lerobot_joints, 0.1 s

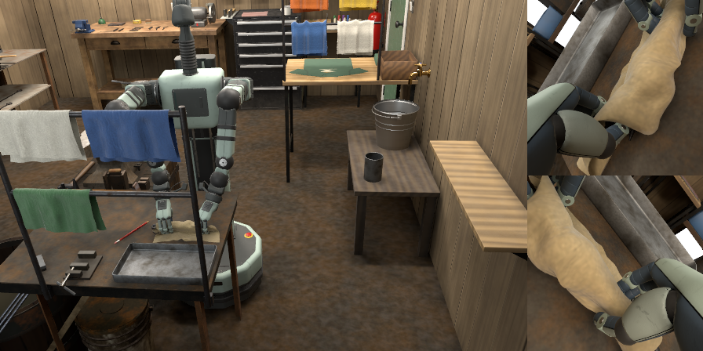R joints 99 7 37 92 27 29 -9, 539 -55 732, 1 8 -100, 100 6 1, 11, tips 13 28 103, 17 52 106, 4 53 105, -10 56 102. L joints 106 -4 6 89 -13 17 -22, 552 74 733, -1 -6 -100, -89 46 -2, 0, tips 21 -44 99, 17 -53 105, 5 -46 104, -10 -44 102. Torso joints 691. Base. Camera 1969 364 1724, -88 -3 -47, -1 100 -4
{"right_j1.pos": 99.3, "right_j2.pos": 6.7, "right_j3.pos": 36.6, "right_j4.pos": 92.4, "right_j5.pos": 26.9, "right_j6.pos": 29.4, "right_j7.pos": -9.3, "right_grip.pos": 14, "right_thumb_x.pos": 13.2, "right_thumb_y.pos": 28.5, "right_thumb_z.pos": 103.5, "right_index_x.pos": 17.4, "right_index_y.pos": 52.1, "right_index_z.pos": 105.5, "right_middle_x.pos": 3.5, "right_middle_y.pos": 52.9, "right_middle_z.pos": 104.6, "right_ring_x.pos": -10.3, "right_ring_y.pos": 55.8, "right_ring_z.pos": 102.2, "left_j1.pos": 105.8, "left_j2.pos": -4.3, "left_j3.pos": 5.7, "left_j4.pos": 88.5, "left_j5.pos": -13.0, "left_j6.pos": 17.3, "left_j7.pos": -22.2, "left_grip.pos": 0, "left_thumb_x.pos": 20.8, "left_thumb_y.pos": -43.9, "left_thumb_z.pos": 99.1, "left_index_x.pos": 16.7, "left_index_y.pos": -53.3, "left_index_z.pos": 105.3, "left_middle_x.pos": 4.6, "left_middle_y.pos": -46.0, "left_middle_z.pos": 103.8, "left_ring_x.pos": -10.4, "left_ring_y.pos": -44.4, "left_ring_z.pos": 102.1, "t1.pos": 691.2, "forward.pos": 0.0, "left.pos": 0.0, "turn_left.pos": 0.0}

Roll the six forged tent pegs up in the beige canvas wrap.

{"right_j1.pos": 99.0, "right_j2.pos": 6.7, "right_j3.pos": 36.5, "right_j4.pos": 92.1, "right_j5.pos": 26.7, "right_j6.pos": 29.1, "right_j7.pos": -9.5, "right_grip.pos": 0, "right_thumb_x.pos": 13.2, "right_thumb_y.pos": 32.4, "right_thumb_z.pos": 102.5, "right_index_x.pos": 17.4, "right_index_y.pos": 48.0, "right_index_z.pos": 104.5, "right_middle_x.pos": 3.6, "right_middle_y.pos": 50.9, "right_middle_z.pos": 104.6, "right_ring_x.pos": -10.3, "right_ring_y.pos": 55.3, "right_ring_z.pos": 102.1, "left_j1.pos": 105.4, "left_j2.pos": -4.4, "left_j3.pos": 5.7, "left_j4.pos": 88.2, "left_j5.pos": -12.8, "left_j6.pos": 17.1, "left_j7.pos": -22.0, "left_grip.pos": 0, "left_thumb_x.pos": 18.3, "left_thumb_y.pos": -66.4, "left_thumb_z.pos": 83.1, "left_index_x.pos": 16.5, "left_index_y.pos": -28.2, "left_index_z.pos": 93.2, "left_middle_x.pos": 4.4, "left_middle_y.pos": -37.7, "left_middle_z.pos": 99.8, "left_ring_x.pos": -10.4, "left_ring_y.pos": -44.4, "left_ring_z.pos": 102.1, "t1.pos": 690.8, "forward.pos": 0.0, "left.pos": 0.0, "turn_left.pos": 0.0}
